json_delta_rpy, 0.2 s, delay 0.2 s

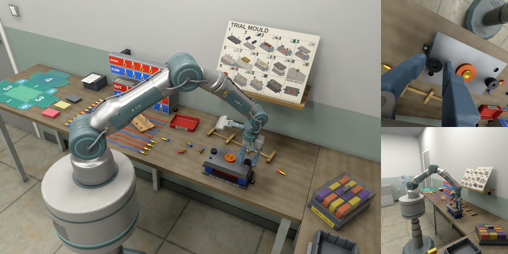R 562 -347 119, -3 8 -100, -34 94 9, 41. Camera -377 -811 1059, 62 51 -60, 65 -76 2

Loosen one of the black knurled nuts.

{"arm": {"position": {"x": 7.5, "y": -2.4, "z": 0.1}, "rotation": {"roll": 0.0, "pitch": -0.4, "yaw": -25.5}}}
